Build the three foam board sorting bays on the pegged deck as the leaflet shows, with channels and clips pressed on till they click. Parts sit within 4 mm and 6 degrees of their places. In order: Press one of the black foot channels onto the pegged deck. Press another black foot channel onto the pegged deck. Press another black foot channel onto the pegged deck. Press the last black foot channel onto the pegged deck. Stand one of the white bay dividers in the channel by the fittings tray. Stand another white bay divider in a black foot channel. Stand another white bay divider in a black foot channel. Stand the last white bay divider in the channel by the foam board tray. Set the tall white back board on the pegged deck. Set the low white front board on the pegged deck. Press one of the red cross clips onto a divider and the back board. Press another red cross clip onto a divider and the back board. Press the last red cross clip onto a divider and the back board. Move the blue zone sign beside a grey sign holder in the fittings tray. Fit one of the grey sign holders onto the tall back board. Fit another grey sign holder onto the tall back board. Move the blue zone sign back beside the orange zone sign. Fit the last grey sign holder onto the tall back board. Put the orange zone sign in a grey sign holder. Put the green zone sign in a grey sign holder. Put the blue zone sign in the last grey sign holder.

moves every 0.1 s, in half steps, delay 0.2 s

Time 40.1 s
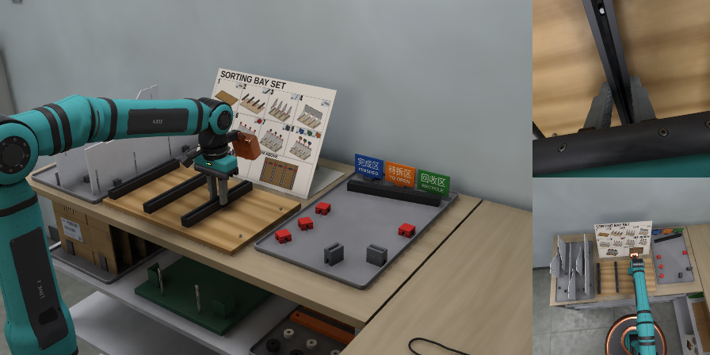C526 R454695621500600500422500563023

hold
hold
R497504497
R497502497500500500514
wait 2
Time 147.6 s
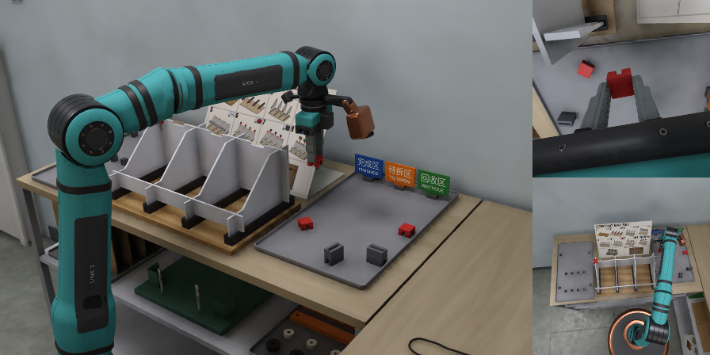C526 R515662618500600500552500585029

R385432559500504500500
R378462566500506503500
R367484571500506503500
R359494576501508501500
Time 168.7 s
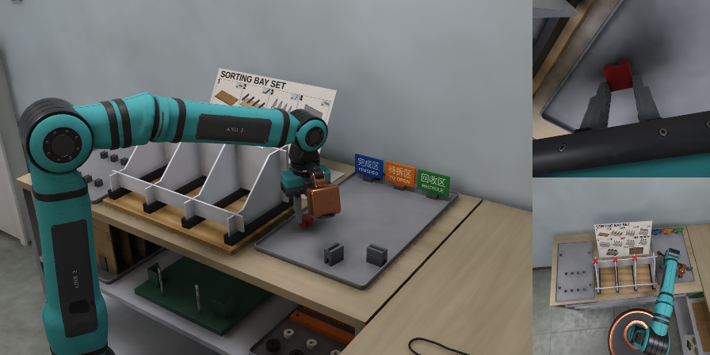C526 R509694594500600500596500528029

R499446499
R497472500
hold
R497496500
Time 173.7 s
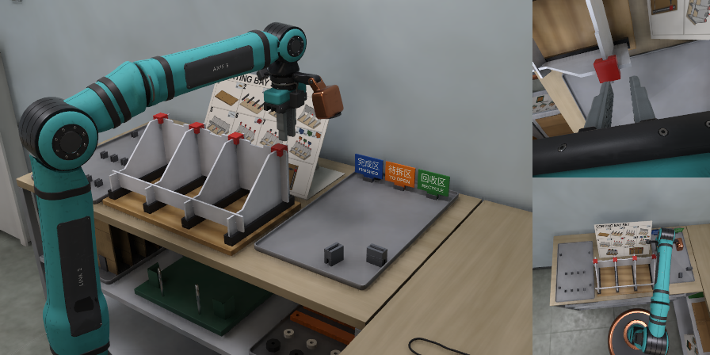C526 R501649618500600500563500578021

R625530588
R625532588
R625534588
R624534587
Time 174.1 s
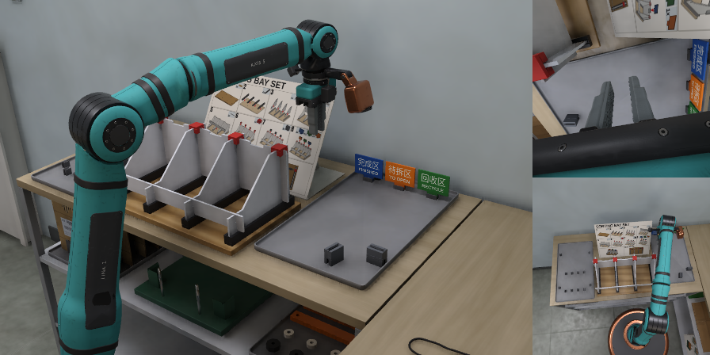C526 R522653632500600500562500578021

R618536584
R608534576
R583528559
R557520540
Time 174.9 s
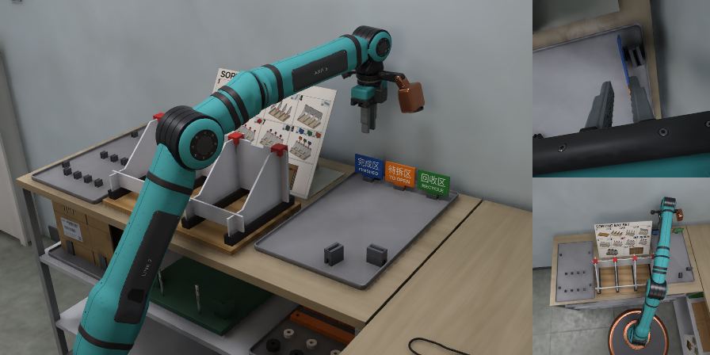C526 R556664655500600500562500578021

R497498500500498500500
hold
hold
hold
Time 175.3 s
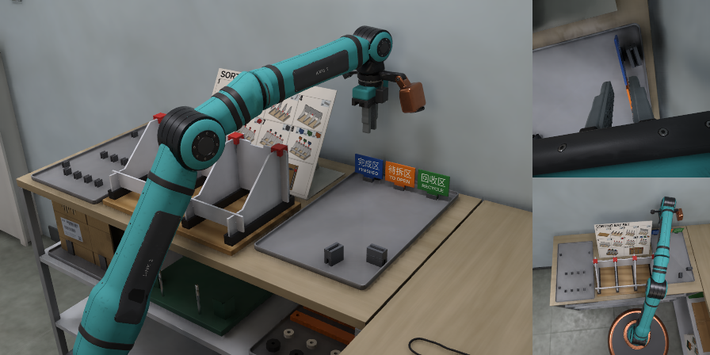C526 R556664656500600500562500579021

R499514499
R499536499
R499568499
R496590498
R496602498
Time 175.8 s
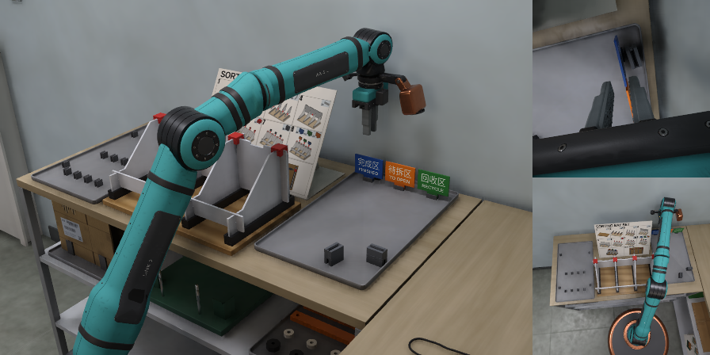C526 R556667656500600500561500579021

R496598498
R497576500
R497550500
hold
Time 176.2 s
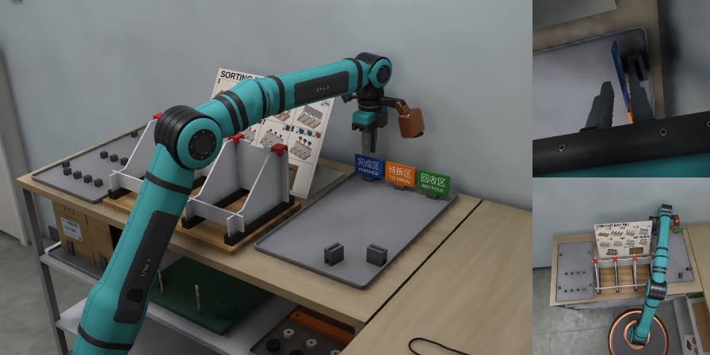C526 R556683656500600500561500579021

R497506497
R497500497
hold
hold
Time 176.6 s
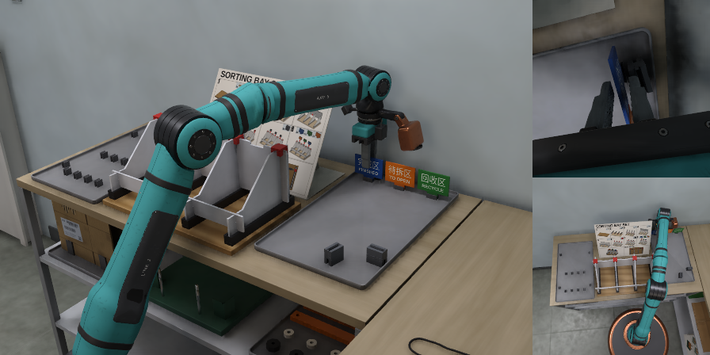C526 R556690656500600500561500579021

R497496500500500500479
hold
hold
hold
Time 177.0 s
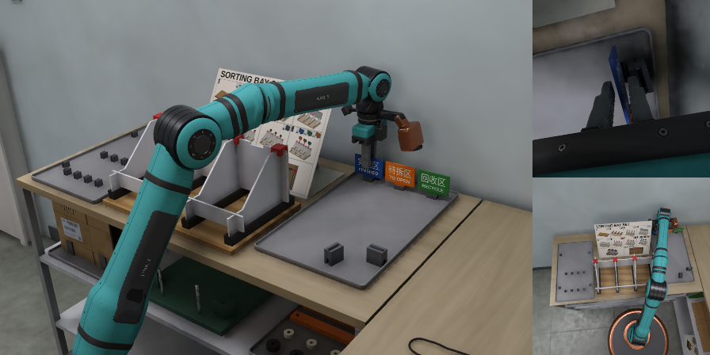C526 R556690656500600500561500579008

R499494499
R499480499
R497462500
R497434500
R497414500
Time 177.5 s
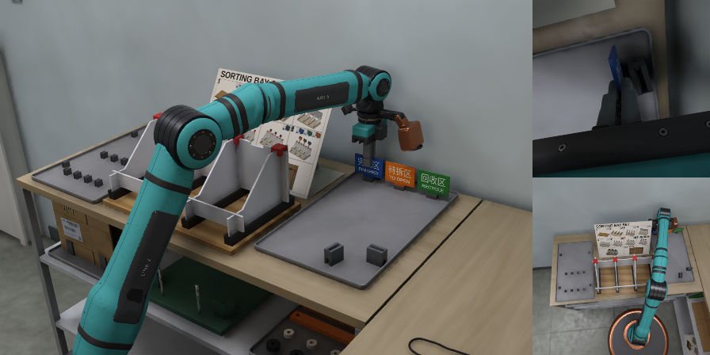C526 R556690656500600500561500579003

R499414499
R499432499
R497460500
R497480500
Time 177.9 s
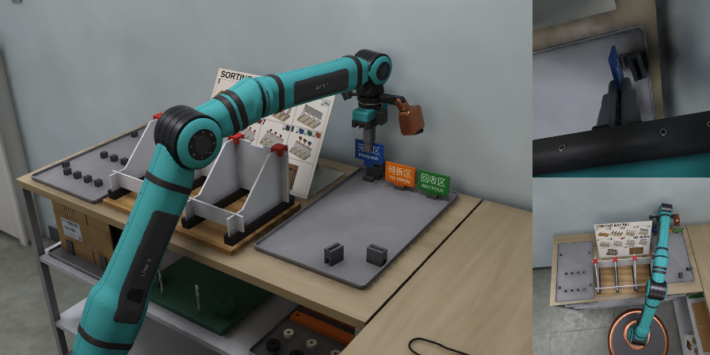C526 R556677656500600500561500579003

R496492498
hold
hold
hold
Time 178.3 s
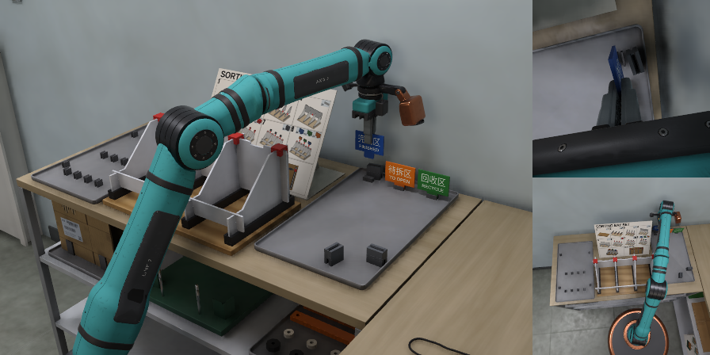C526 R556673656500600500561500579003

R497480500
R497460497
R496438490
R495430474
R492444442
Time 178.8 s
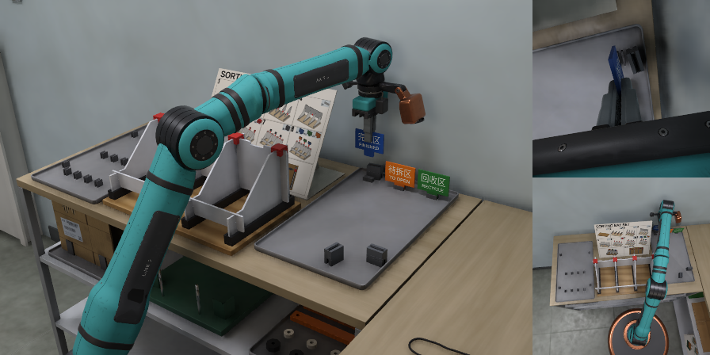C526 R556670656500600500561500579003

R487466405500502500500
R484492369
R483508348
R480520337499502499500
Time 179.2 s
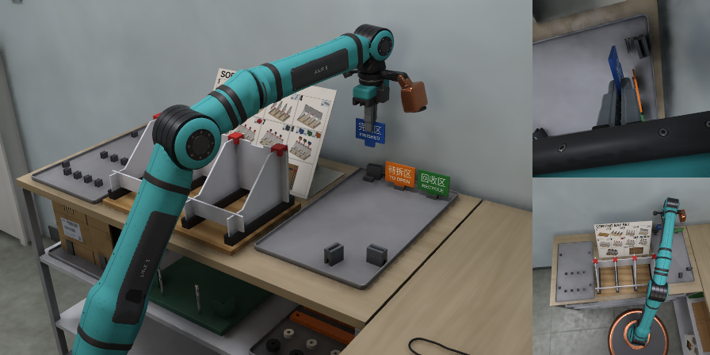C526 R555661648500600500562500579003

R480524334
R480526334499502499500
R480524334499502499500
R480524334
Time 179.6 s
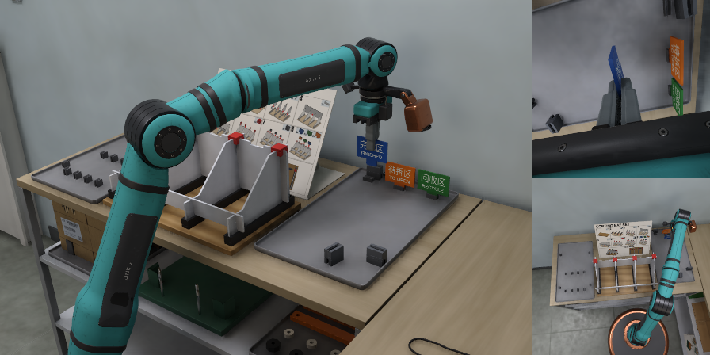C526 R552664621500600500563500578003

R479522333499502499500
R480524334499504499500
R480524334
R482528341
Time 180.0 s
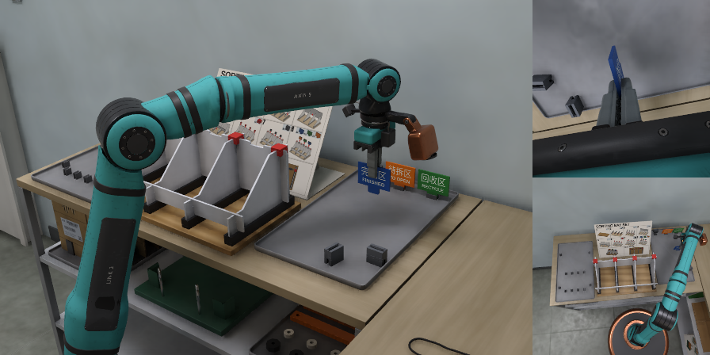C526 R549669592500600501563499577003

R481528352
R486526384
R489518419
R494510456
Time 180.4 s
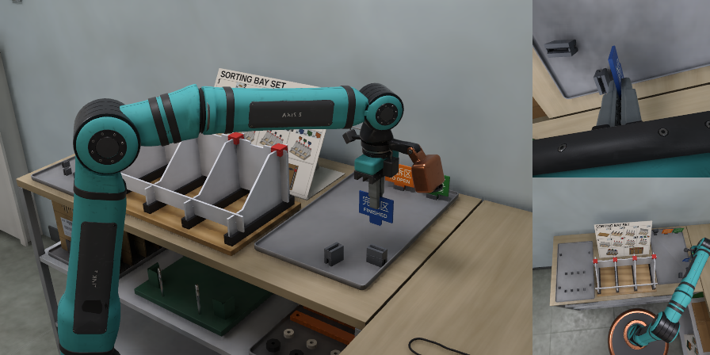C526 R546674565500600501564499576003

hold
hold
R499496499500502500500
hold
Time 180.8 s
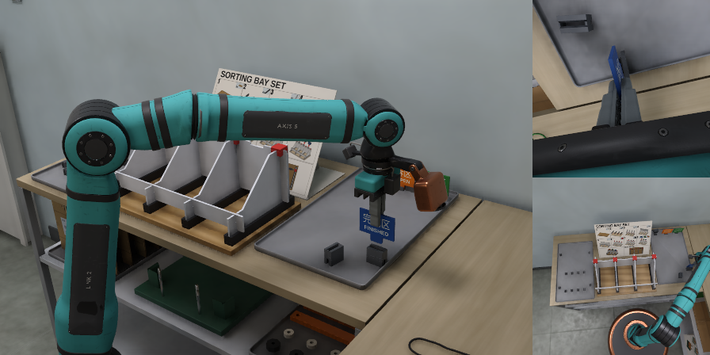C526 R545677554500600500564500576003

hold
hold
R499508499
R499518499
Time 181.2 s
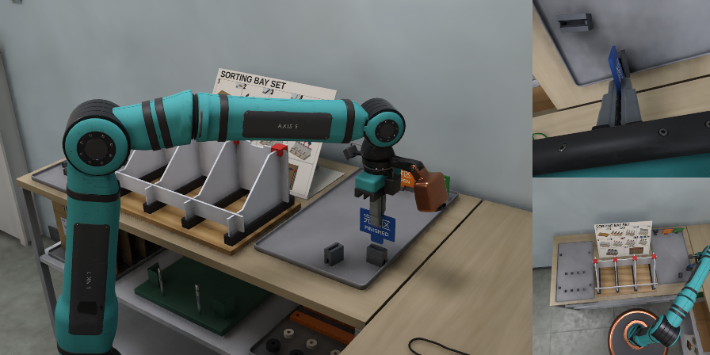C526 R545677554500600500565500576003

R499526499
R497528500
R497528500
R497528500
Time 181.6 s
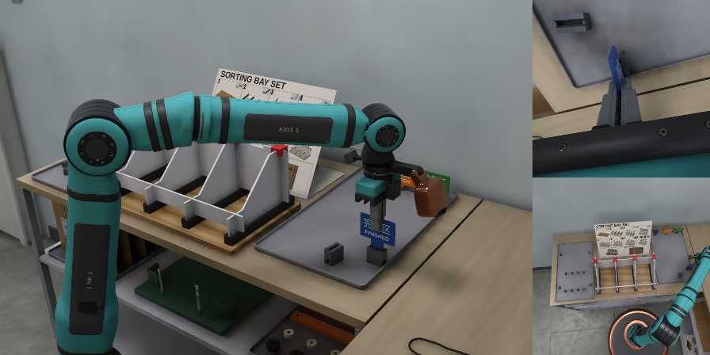C526 R545680554500600500565500576003

R499518499
hold
hold
R497500500500500500514
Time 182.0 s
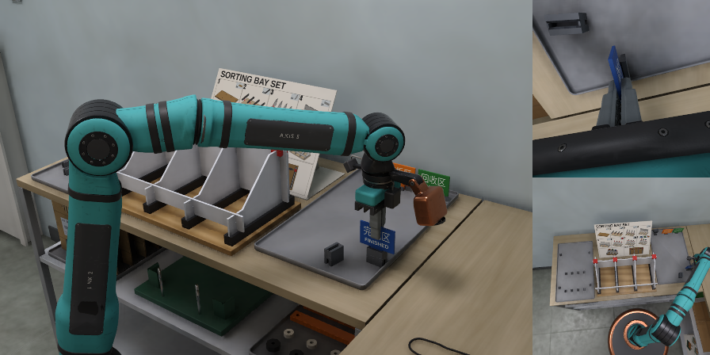C526 R545685554500600500565500576003

hold
hold
hold
R499494499
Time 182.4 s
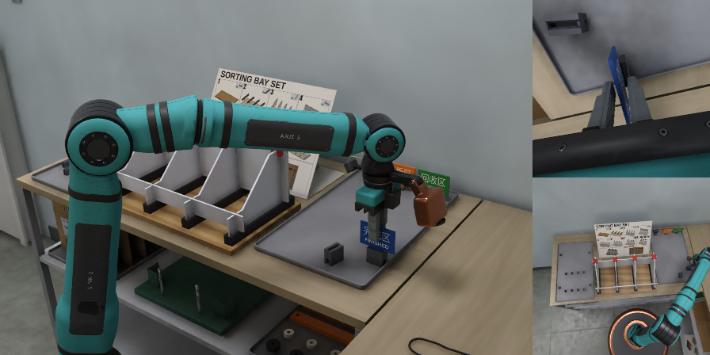C526 R545685554500600500565500576017

R499480499
R499462499
R499442501
R498430507500500500524
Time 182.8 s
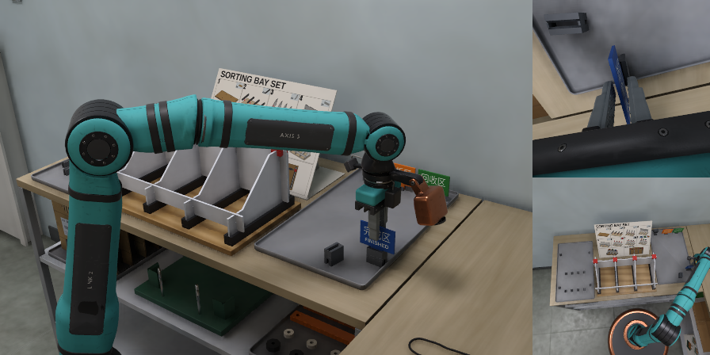C526 R545684554500600500565500576017

R508440531501500499500
R517458561503500497500
R529480600506500494500
R538494630507500493500
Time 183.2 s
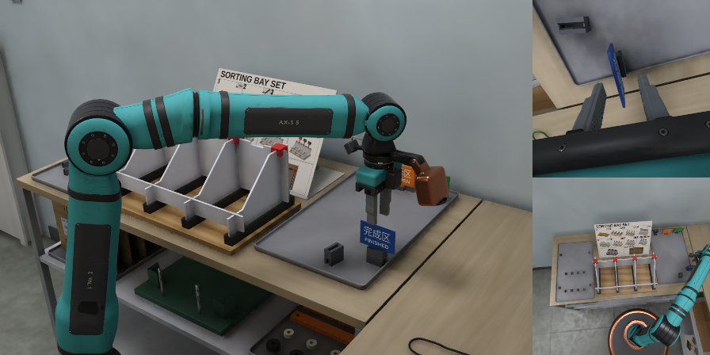C526 R546674557501600501565499576041

R544498648507502493500
R548502655507502493500
R550502657507502493500
R548502658509502495500
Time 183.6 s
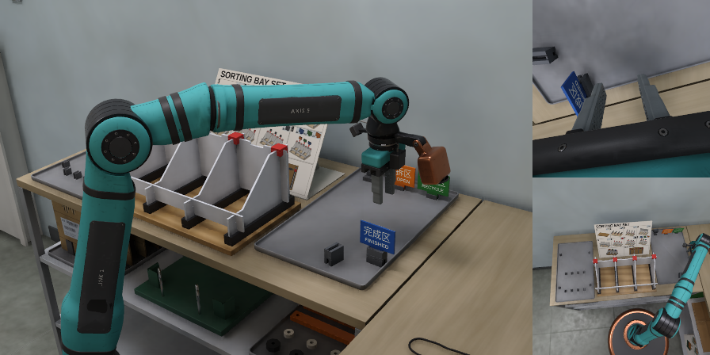C526 R553673579504600504566495575041

R548502658509502495500
R548504658509502495500
R550504657507500493500
R550504657506500494500
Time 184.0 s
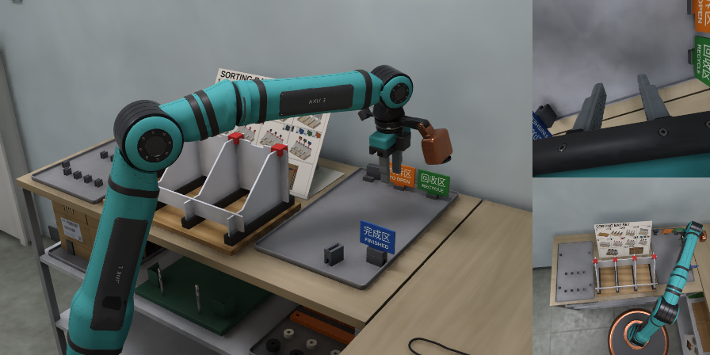C526 R562673606507599507566490574041

R544506654506502494500
R531510649507502496500
R509514637
R487516623506500497500
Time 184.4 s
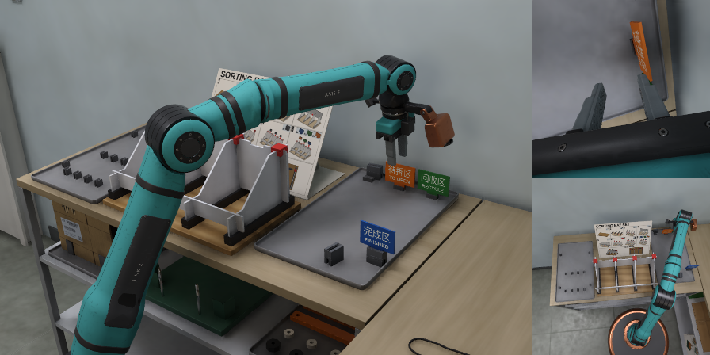C526 R571675633510599510566486574041

R462520599
R444522578503500497500
R442518555
R451514538
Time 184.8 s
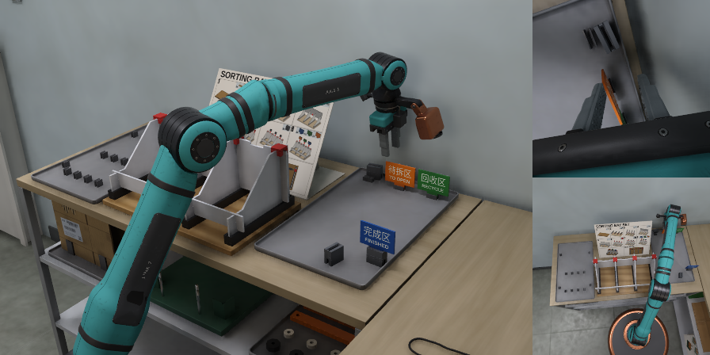C526 R569679653511599512566483573041

R471508522
hold
hold
hold
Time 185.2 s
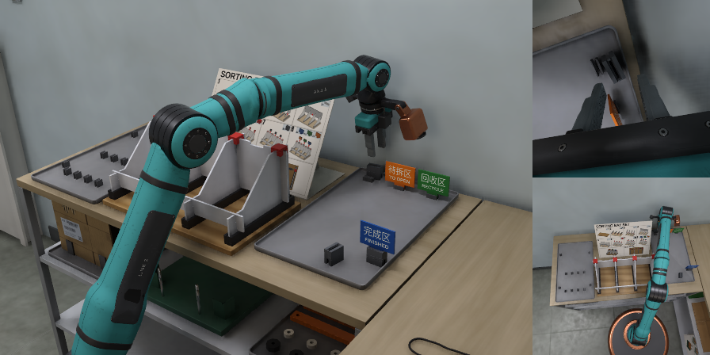C526 R562681660512598512566483573041

hold
R496516498
R496536498
R497560500
R497570500
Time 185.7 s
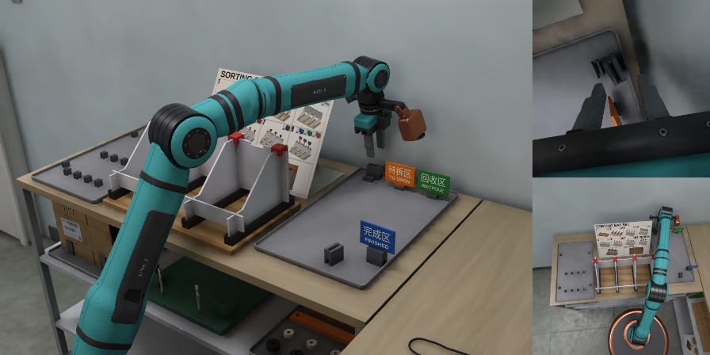C526 R561683660512598513566483573041

R497562500
R496542498
R496520498
hold
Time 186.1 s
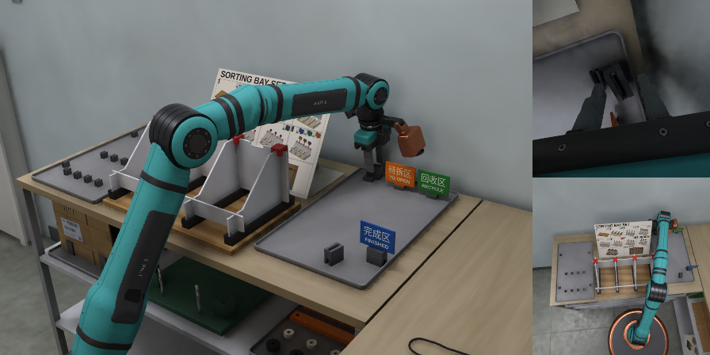C526 R561694660512598513566483573041

hold
hold
R499496499500500500460
hold
hold
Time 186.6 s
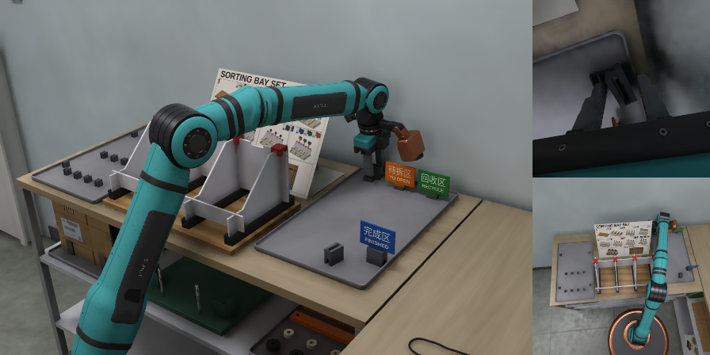C526 R561696660512598513566483573041

hold
R497490500
R497476500
R497452500
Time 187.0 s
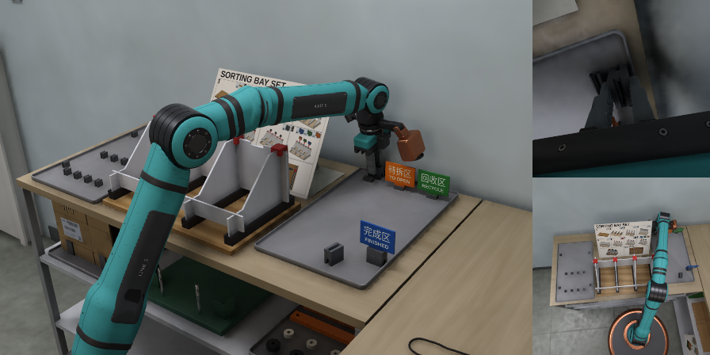C526 R561696660512598513566483573021

R499430499
R499422499
R499430499
R497452500
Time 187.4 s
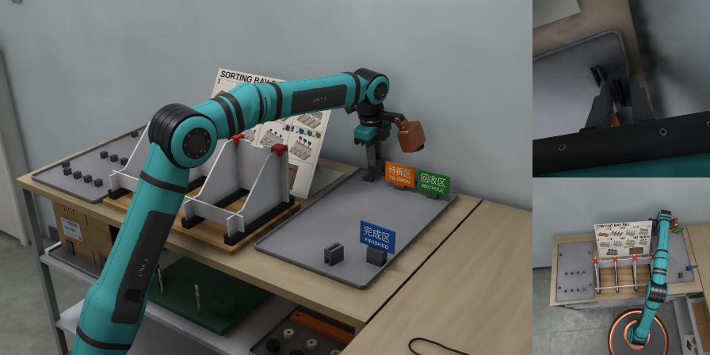C526 R561688660512598513566483573021

R496472498
hold
hold
hold
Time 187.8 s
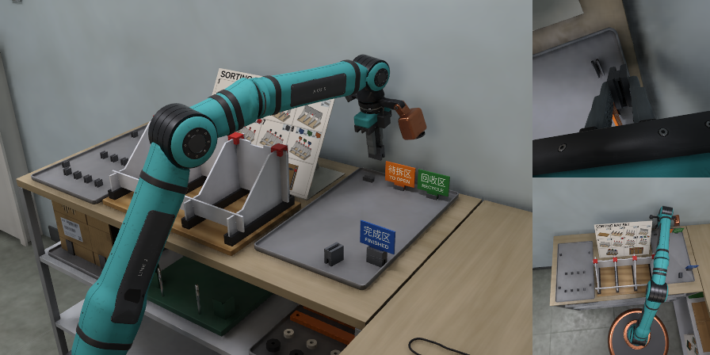C526 R561681660512598513566483573021

hold
R500482497
R504462496
R510430490
R513406485
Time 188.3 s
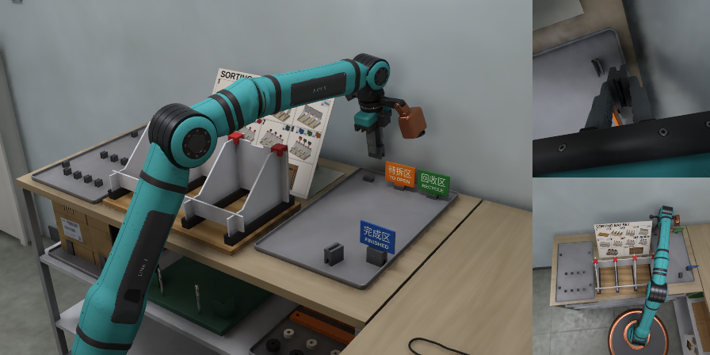C526 R562680660512598513566483573021

R503394477
R487394471499500501500
R450408462497500503500
R416422453496498504500
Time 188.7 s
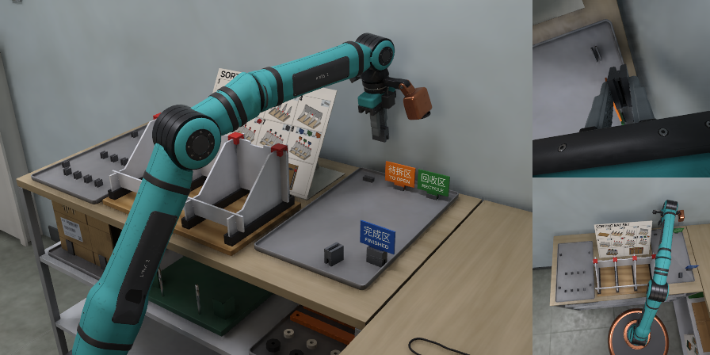C526 R563665657512598513566483573021

R381436445496498504500
R363450443494498506500
R350460447494498506500
R347466455493496507500
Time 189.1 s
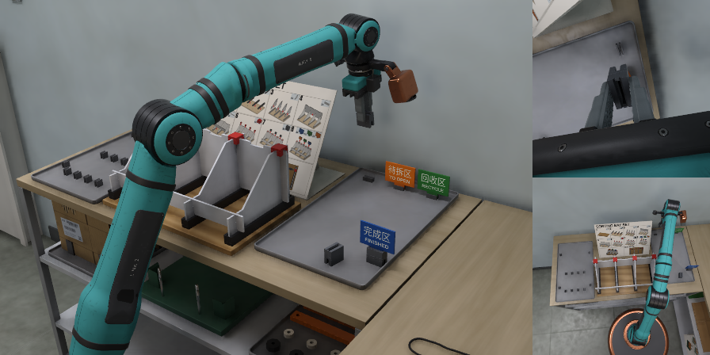C526 R549652649510599511566485574021

R344468463493496504500
R341470472493496504500
R338474483494498506500
R336478493494498506500
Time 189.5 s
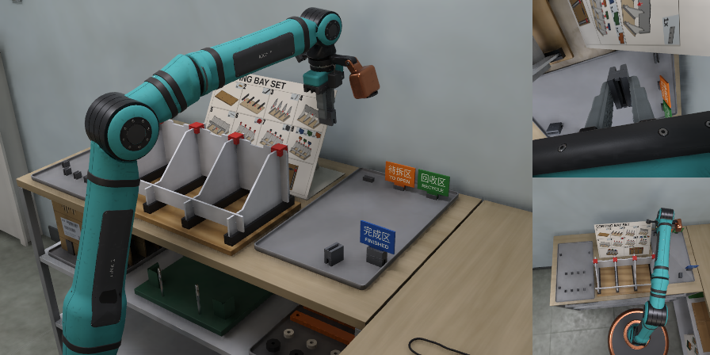C526 R523646642507599507565490575021

R339482507494498506500
R338486518496498504500
R341490530497498506500
R343494541497498506500
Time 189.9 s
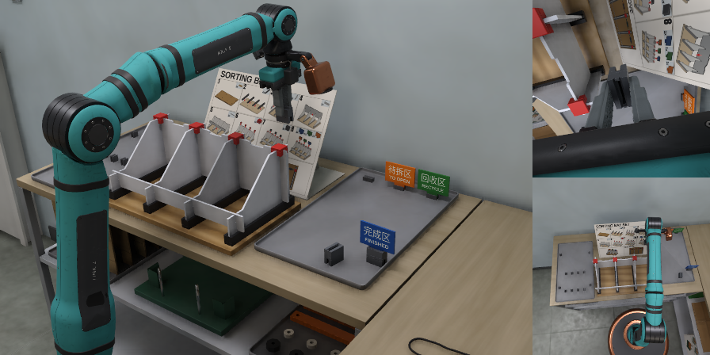C526 R496643641505600504564494576021

R347498554
R351502564498498504500
R353506568498498504500
R352508571
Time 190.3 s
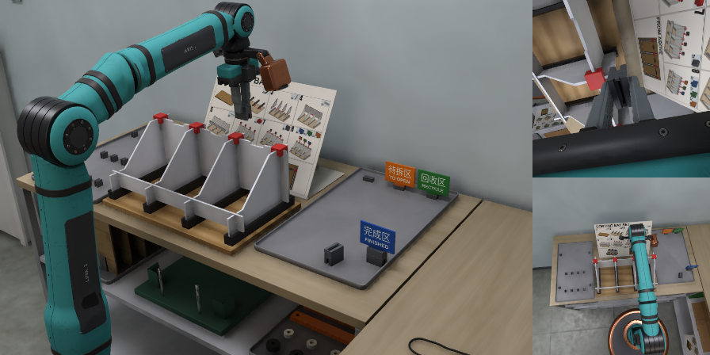C526 R469642649503600502564497577021

R354508573498498504500
R357510573
R371512565
R390514555500500503500
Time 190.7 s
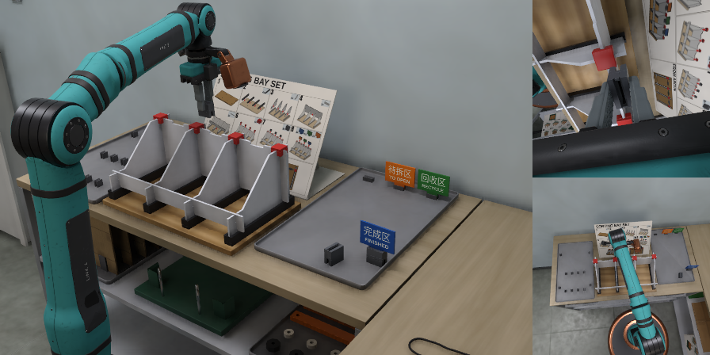C526 R444644661502600501563498578021

R425514538500500503500
R457514522
R481510509
hold
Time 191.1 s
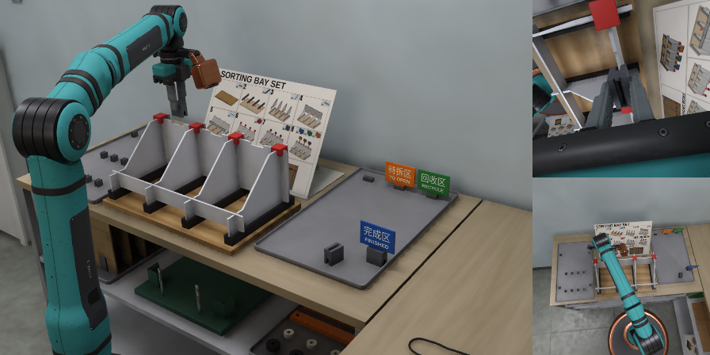C526 R427647670501600500563499578021

hold
hold
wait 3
R503498497
hold
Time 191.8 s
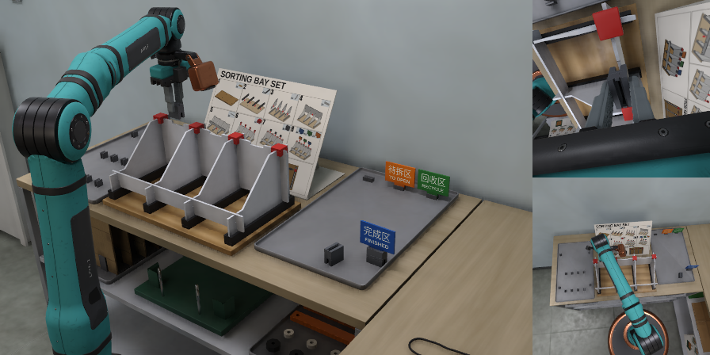C526 R426648671500600500563500578021

hold
hold
hold
R500506497
R501516499
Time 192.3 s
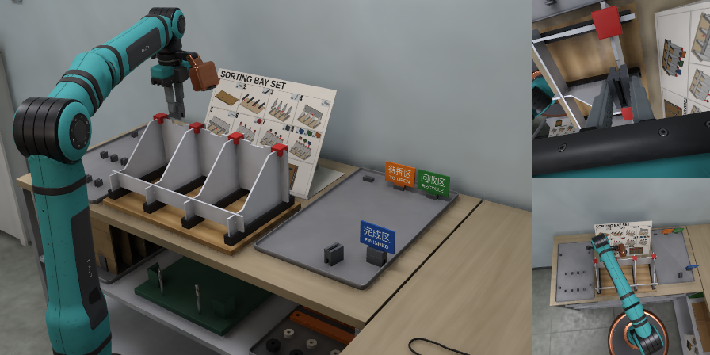C526 R426648671500600500563500578021

R501524499
R501526499
R500528497
R499530496
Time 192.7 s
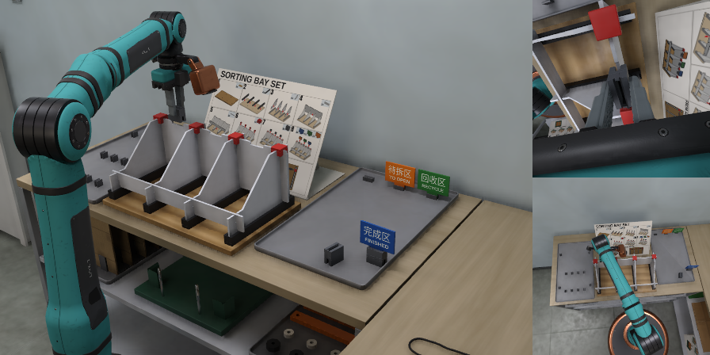C526 R426651671500600500563500578021

R500528497
R500526497
hold
R499508499
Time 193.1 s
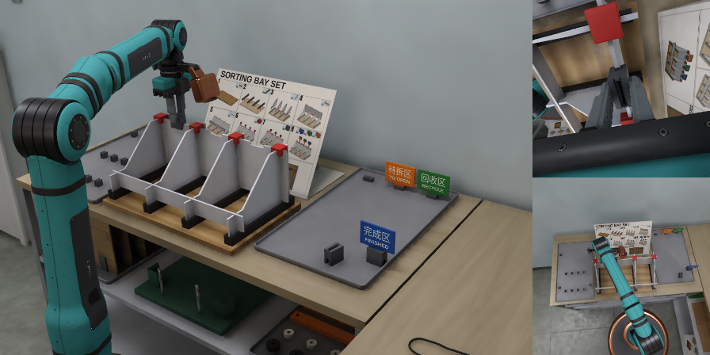C526 R426656671500600500563500578021

R499502499
hold
hold
R500502500499500501515
R500502500500500500514
